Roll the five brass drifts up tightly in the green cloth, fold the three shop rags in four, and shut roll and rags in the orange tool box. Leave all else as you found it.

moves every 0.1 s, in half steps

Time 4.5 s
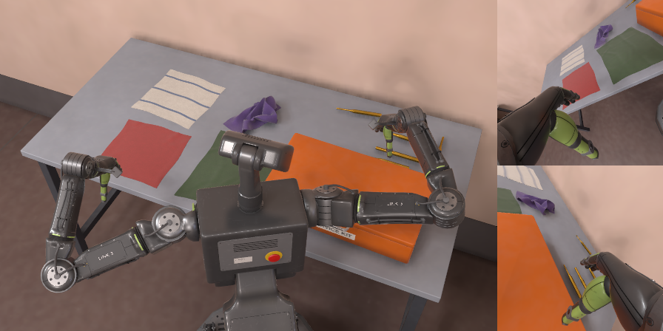C547 R606833583500600500483500599096t515488623i521606624m504606625r487607622l472604602e628797489 L391832533500600500482500402096t515512623i521394624m504394625r487393622l472396602e373828450

B511469540
L491502499 B507481525
hold
hold
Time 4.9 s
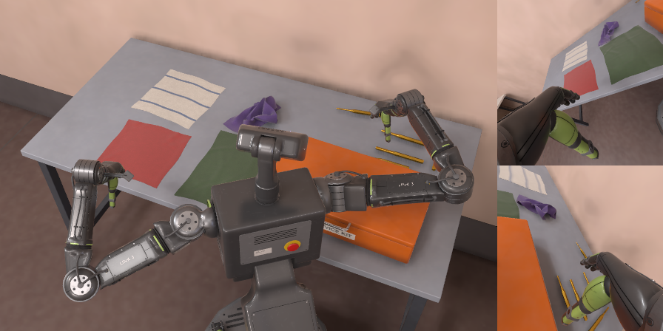C547 R606833597500600500475500597096t515488623i521606624m504606625r487607622l472604602e636797504 L395832528500600500491500400096t515512623i521394624m504394625r487393622l472396602e386828444

hold
hold
hold
hold
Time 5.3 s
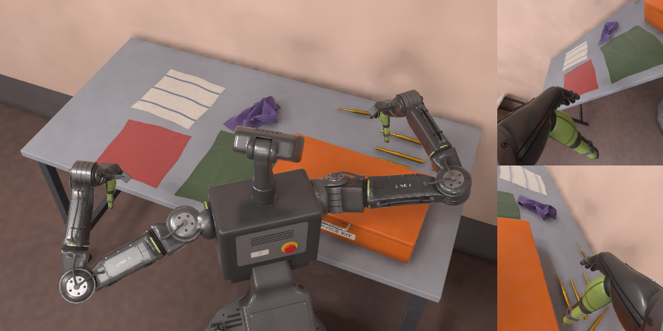C547 R604832596501600500475500597096t515488623i521606624m504606625r487607622l472604602e635797503 L394832528500600500491500400096t515512623i521394624m504394625r487393622l472396602e385828445

hold
hold
R499498502t500501500i500499500m500499500r500499500l500499500
R507500507500504500500t500512501i500488501m500488500r500488500l500491505
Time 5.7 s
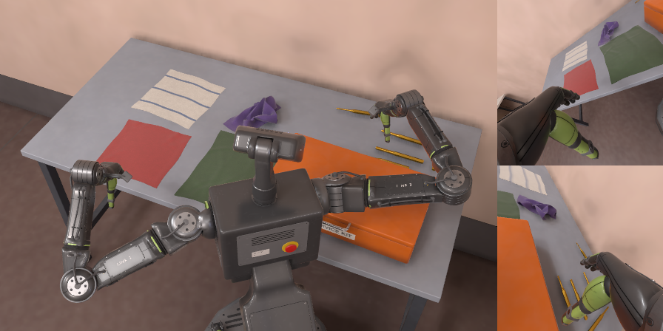C547 R605832596500600500475500597096t515488623i521605624m504606625r487606622l472604602e635797504 L394832528500600500491500400096t515512623i521394624m504394625r487393622l472396602e385828445

R518502513497510500500t500511501i500487501l500492504
R531506519497516500500t500514501i500487501m500488500r500489500
R537508524498520499500t500513500i500488500m500488500r500488500l501490503
R537512524497522500500t500513500i500489500m500488500r500488500l500487502
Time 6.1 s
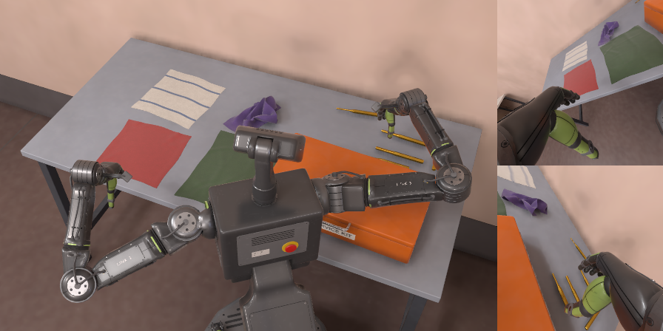C547 R611833599500600499485501599070t515504625i521588626m504591625r488591622l473592608e635797505 L394832528500600500491500400096t515512623i521394624m504394625r487393622l472396602e385828445

R537514524497522500500t500512500i500490500m500488500r500488500l500487501
R534516521497522500500t500511500i500489500m500488500r500488500
R531520519496522499500t500502500i500498500m500499500r500494500
R528522520497522498500t501516498i500491499m500496499r500494500l500497500
